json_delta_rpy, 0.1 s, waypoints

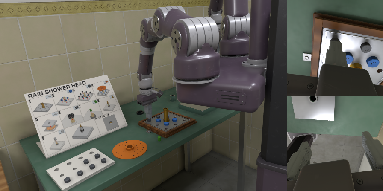R 263 -491 316, 0 0 -100, 0 -100 0, 94. L 461 -86 51, -1 0 -100, -25 -97 0, 0. Base. Camera -211 756 510, 61 -73 -31, -79 -61 -10

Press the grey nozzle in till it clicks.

{"right": {"position": {"x": -0.1, "y": -0.4, "z": -0.3}, "rotation": {"roll": -0.2, "pitch": 0.3, "yaw": 0.0}}, "left": {"position": {"x": -0.1, "y": -0.7, "z": -0.2}, "rotation": {"roll": -0.2, "pitch": 0.0, "yaw": -0.3}}, "base": {"forward": -0.4, "left": 0.7, "turn_left": 0.0}}
